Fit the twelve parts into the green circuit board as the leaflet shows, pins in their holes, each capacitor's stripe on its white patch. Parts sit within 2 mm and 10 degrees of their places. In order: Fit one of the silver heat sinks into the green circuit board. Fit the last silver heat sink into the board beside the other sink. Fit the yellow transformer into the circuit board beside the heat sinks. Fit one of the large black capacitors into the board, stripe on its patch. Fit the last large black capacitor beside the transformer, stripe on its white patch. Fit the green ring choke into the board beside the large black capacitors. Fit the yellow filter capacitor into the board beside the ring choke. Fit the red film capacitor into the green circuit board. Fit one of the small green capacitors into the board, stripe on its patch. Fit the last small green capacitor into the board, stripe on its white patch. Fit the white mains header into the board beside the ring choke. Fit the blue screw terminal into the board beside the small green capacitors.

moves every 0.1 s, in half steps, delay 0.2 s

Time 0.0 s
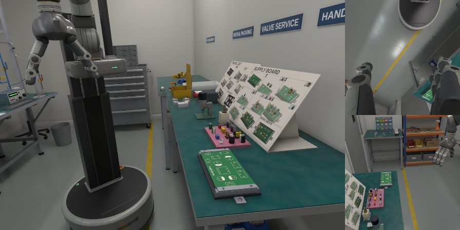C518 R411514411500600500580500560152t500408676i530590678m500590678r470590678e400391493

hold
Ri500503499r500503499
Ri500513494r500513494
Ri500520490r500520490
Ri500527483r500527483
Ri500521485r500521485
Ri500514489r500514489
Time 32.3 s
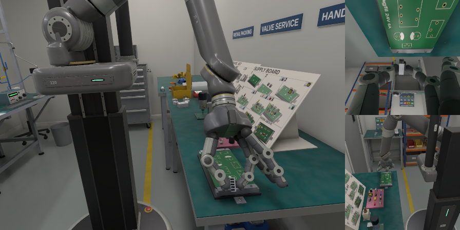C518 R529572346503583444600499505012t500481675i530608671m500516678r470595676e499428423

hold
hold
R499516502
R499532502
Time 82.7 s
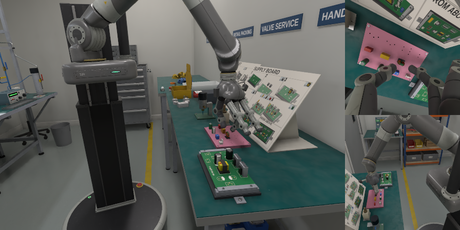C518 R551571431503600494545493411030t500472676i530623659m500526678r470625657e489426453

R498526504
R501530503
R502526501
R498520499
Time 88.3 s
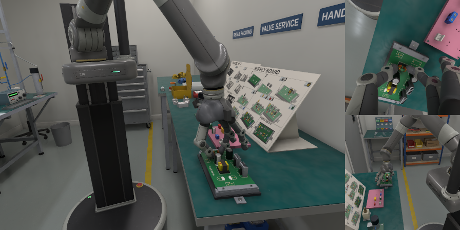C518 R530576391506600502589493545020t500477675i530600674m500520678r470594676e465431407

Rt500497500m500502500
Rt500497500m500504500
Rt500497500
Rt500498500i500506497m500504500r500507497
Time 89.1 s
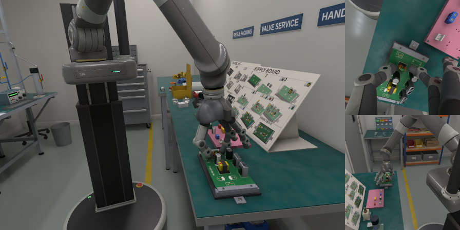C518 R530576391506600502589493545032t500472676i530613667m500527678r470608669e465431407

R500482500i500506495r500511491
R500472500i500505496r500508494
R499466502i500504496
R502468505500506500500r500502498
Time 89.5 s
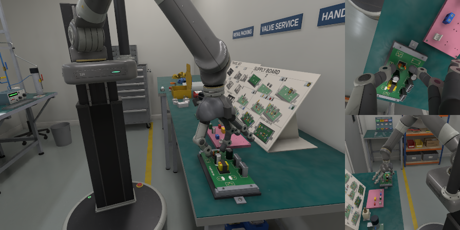C518 R530574390506600502589493545032t500471676i530621660m500527678r470621660e465430407

R506478516500518500500
R511488531502536501500
R517490546501556503500
R521492557499572502500
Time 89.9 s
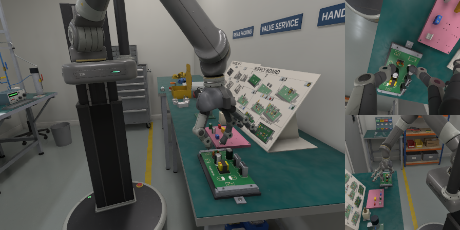C518 R531568394507600502595493531032t500471676i530624657m500527678r470624657e464424412

R523494564499580502500
R522498566501582503500
R525498565501582503500
R525500565499582502500
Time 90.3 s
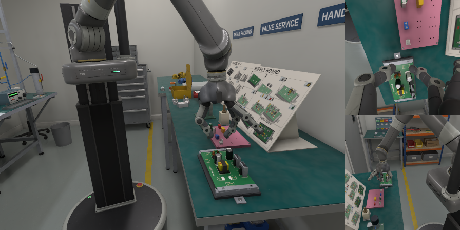C518 R536567408505600498596495472033t500471676i530624657m500527678r470624657e474420427

R524502567500582500500
R524504567502582501500
R525506565502582501500
R525508565502582501500
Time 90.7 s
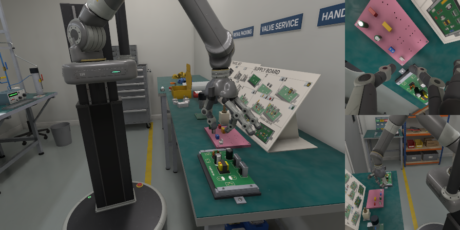C518 R542567422502600497560496420033t500471676i530624657m500527678r470624657e482420444

R524508567502582501500
R523510562502580501500
R522512560501576498500
R516516548501562498500
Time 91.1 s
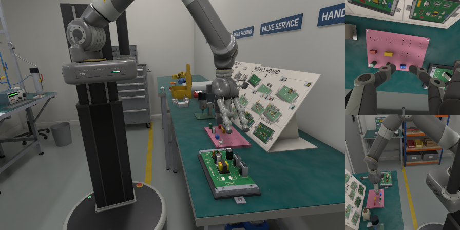C518 R547569437500600498501498400033t500471676i530624657m500527678r470624657e488423459

R511514535500544500500
R507514518500526500500
R503512508
R499506502
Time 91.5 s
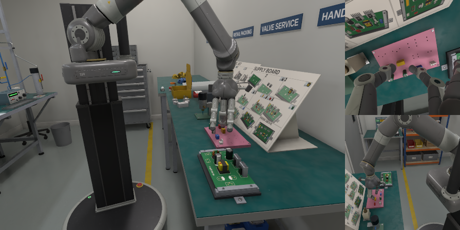C518 R550572445499600498465498406033t500471676i530624657m500527678r470624657e492427468

R498502499
hold
hold
hold
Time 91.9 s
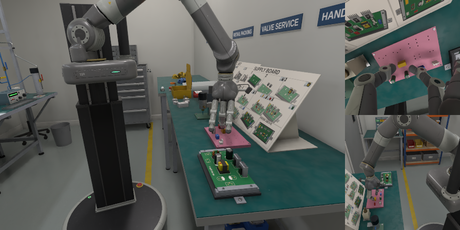C518 R550573445499600498465498407033t500471676i530624657m500527678r470624657e492427468

R500508500
R500518500
R500522500
R500520500
R500514500
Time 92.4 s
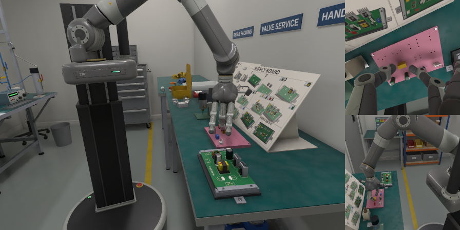C518 R550577445499600498465498406033t500471676i530624657m500527678r470624657e493429467

R500508500
R500504500
hold
hold
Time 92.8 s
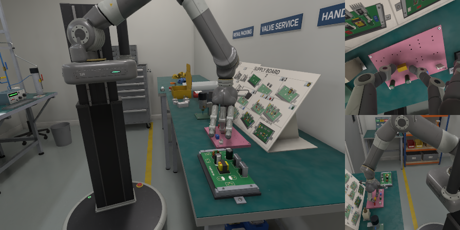C518 R550579445499600498465498406033t500471676i530624657m500527678r470624657e494431467

Rt500504500m500495500
hold
Rt500504500m500495500
Rt500501500m500498500
Rt500504499i500498502m500492497r500498502
R498500499t500509497i500494505m500484494r500494505
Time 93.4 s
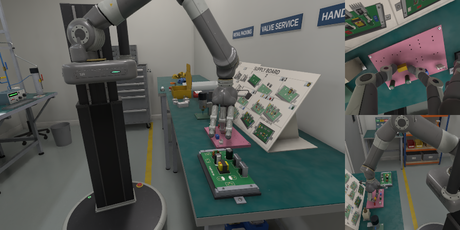C518 R550579445499600498465498406026t500474676i530624657m500523679r470624657e494431467

R498498499t500513496i500493506m500479492r500493506
R500492500i500492506m500481493r500492506
R500486500t500514496i500492506m500481493r500492506
R500480500i500492506r500492506
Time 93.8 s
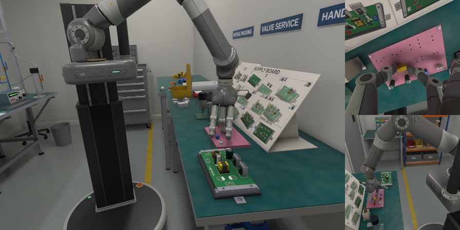C518 R550578445499600498465498406023t500475676i530618663m500521678r470618663e494430467

R498476499500498500500i500492505r500492505
R496476490502488501500i500492505r500492505
R493480475502476501500i500492505m500480492r500492505
R490482452500458500500i500492505r500492505
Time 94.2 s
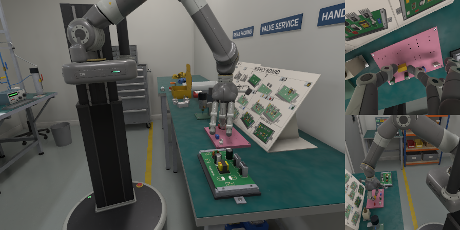C518 R550573444499600498469498405023t500475676i530608669m500521678r470608669e492427466

R485480437500442500500i500492504r500492504
R481480427500432500500t500513495i500494503r500493503
R481484422500428500500
R481488422500428500500i500496502r500497502
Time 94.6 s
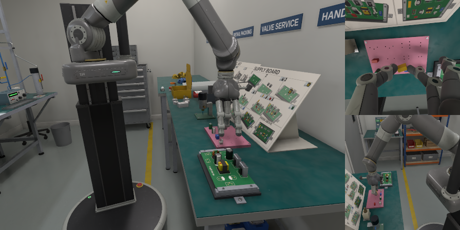C518 R547569431500600498510498400023t500475676i530598675m500521678r470598675e488423454

R481492422500428500500
R481494422500426500500
R481496422500428500500
R482500425500432500500
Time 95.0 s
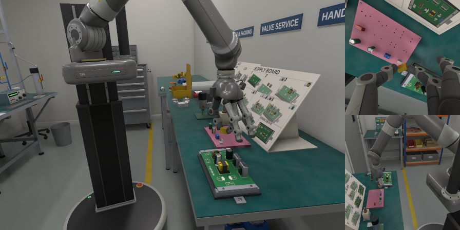C518 R543567414501600498562498422023t500475675i530595676m500521678r470595676e482423438

R483506432500438500500
R487510449500452500500
R492510468500468500500
R496510485500484500500
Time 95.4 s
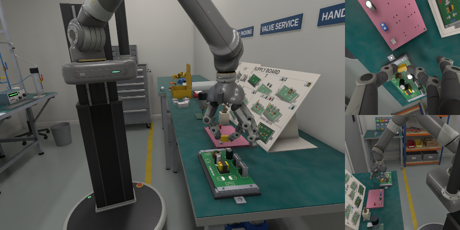C518 R540568400502600499589498455023t500475675i530595677m500521678r470595677e477425427

R499508497
hold
R500502500
hold
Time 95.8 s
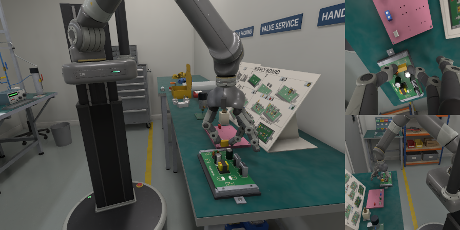C518 R539570397502600500593498464023t500475675i530595677m500521678r470595677e476427422

hold
R499510502
R499520502500498500500
R500520500
R500514500
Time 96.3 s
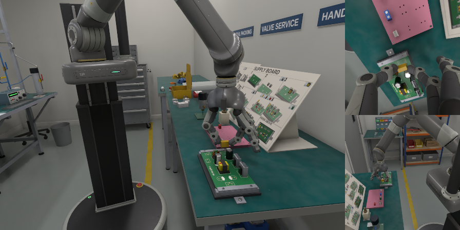C518 R539572397502600500593498464023t500475675i530595677m500521678r470595677e477429422

R500510500
R500510500
R500510500
R500508500
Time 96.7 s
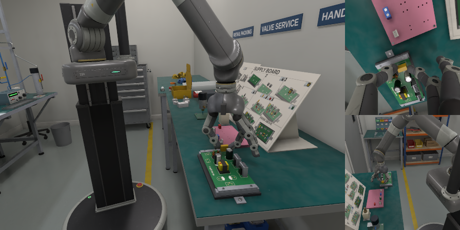C518 R539575397502600500594498465023t500475675i530595677m500521678r470595677e478431421

R500504500
hold
hold
Rt500510497m500485495
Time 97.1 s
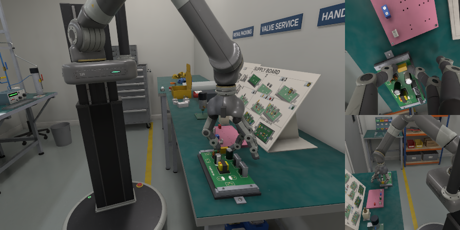C518 R539577397502600500594498465023t500475675i530595677m500521678r470595677e479431421

Rt500503499m500495499
Rt500499500m500501500
Rt500498500m500502500
Rt500497500m500503500
Rt500496500
